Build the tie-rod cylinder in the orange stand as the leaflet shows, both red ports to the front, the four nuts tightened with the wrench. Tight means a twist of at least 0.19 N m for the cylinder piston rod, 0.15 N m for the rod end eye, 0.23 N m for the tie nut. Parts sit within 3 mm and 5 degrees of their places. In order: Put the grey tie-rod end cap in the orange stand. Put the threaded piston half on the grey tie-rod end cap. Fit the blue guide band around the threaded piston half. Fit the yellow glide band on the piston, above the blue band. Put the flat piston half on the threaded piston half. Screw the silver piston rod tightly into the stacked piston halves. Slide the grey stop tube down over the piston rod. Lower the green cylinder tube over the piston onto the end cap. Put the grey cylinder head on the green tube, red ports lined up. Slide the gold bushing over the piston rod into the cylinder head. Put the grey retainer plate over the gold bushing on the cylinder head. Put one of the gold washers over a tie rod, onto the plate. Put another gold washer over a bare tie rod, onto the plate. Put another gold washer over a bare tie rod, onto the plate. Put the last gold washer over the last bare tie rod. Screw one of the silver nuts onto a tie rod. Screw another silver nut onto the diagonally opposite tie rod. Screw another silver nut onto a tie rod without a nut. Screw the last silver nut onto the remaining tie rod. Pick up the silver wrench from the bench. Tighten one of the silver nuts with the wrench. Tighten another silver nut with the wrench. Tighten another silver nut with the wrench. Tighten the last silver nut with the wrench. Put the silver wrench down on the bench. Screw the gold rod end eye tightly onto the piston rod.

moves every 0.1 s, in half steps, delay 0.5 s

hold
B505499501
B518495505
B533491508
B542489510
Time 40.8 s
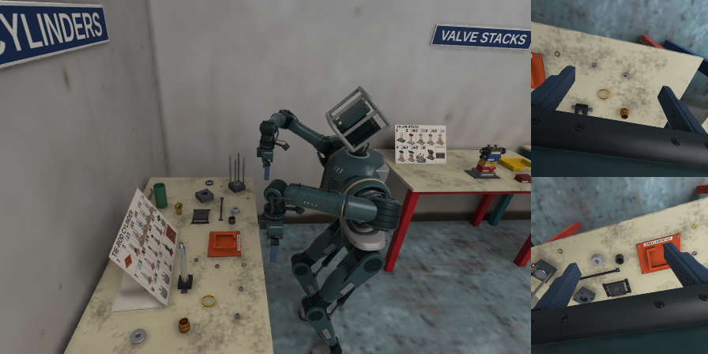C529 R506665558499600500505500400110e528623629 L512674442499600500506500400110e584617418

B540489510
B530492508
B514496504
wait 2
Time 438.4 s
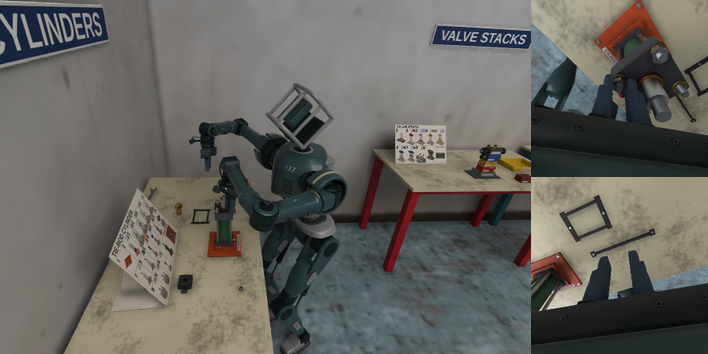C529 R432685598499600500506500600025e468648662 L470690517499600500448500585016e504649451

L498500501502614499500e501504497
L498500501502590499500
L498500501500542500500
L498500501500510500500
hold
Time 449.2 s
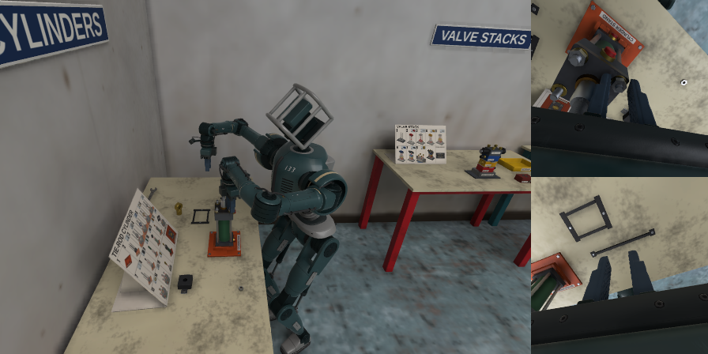C529 R432685598499600500506500600025e468648662 L470690517500600500568500426023e506638451

L500500500500502500497
hold
L500500500500500500497
hold
L500500500500500500497
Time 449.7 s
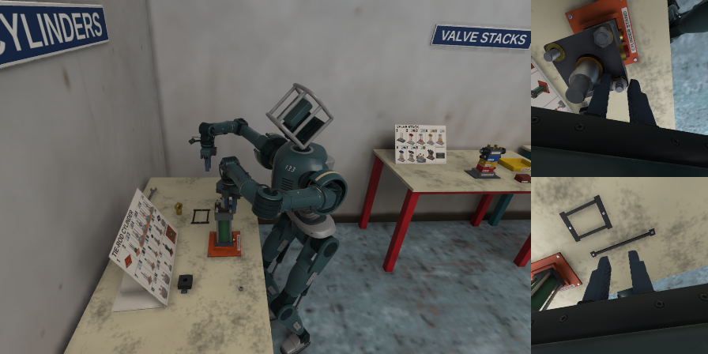C529 R432685598499600500506500600025e468648662 L470690517500600500591500459023e506636451

hold
L500500500500508500500
L500500500500548500500
L500500500500592500500
L500500500500612500500e497514499
L502500499500614500500
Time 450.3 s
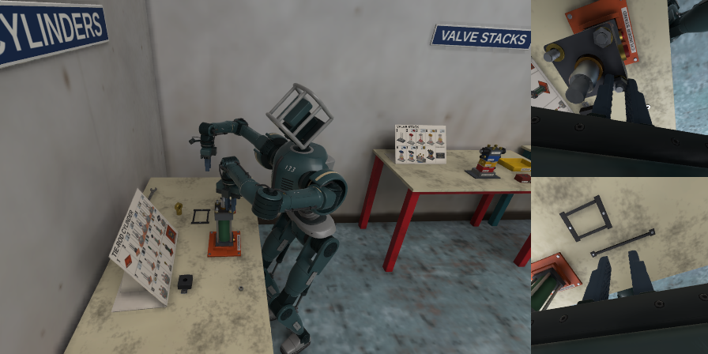C529 R432685598499600500506500600025e468648662 L470690517500600500591500459016e506636451

L502500499500614500500
L502500499502614499500
L499500498502616499500e499510498
L499500498500616500500
L499500498500614500500
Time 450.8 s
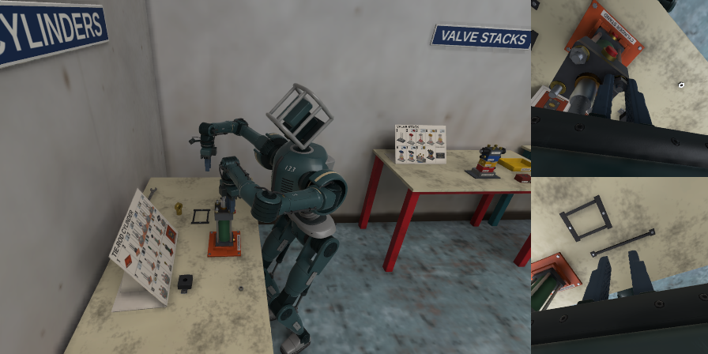C529 R432685598499600500506500600025e468649662 L470690517500600499535499406016e506639451

L499500498500614500500
L499500498500614500500
L499500498500614500500e497506503
L499500498500616500500
L499500498500616500500
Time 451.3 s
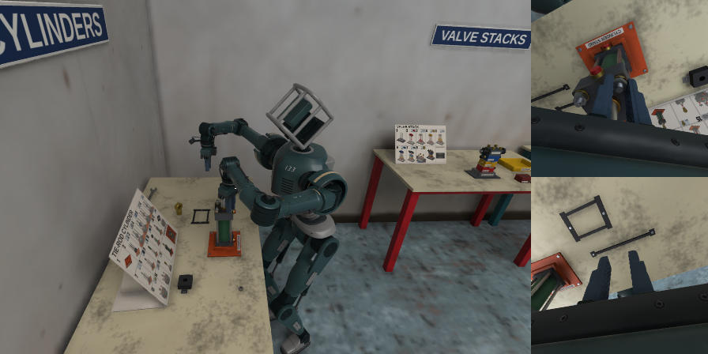C529 R432685598499600500506500600025e468648662 L470690517500600500433500426016e505643451

L499500498500614500500
L497500499500614500500e497506503
L497500499500614500500
L498500501500614500500
L498500501500614500500
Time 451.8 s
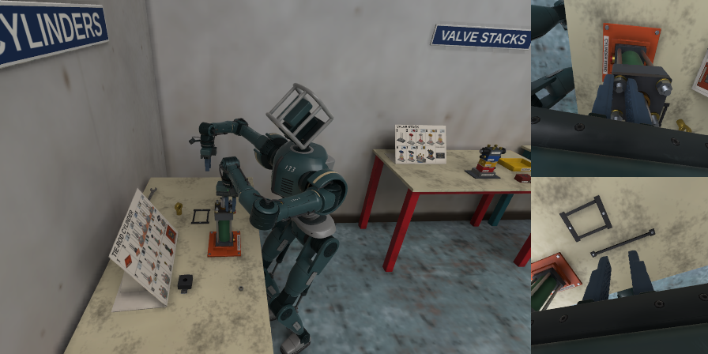C529 R432685598499600500506500600025e468648662 L470691517499600500403500526016e504647451

L498500501500614500500e501504497
L498500501500616500500
L498500501502616499500
L500500500502614499500
L500500500501606502500
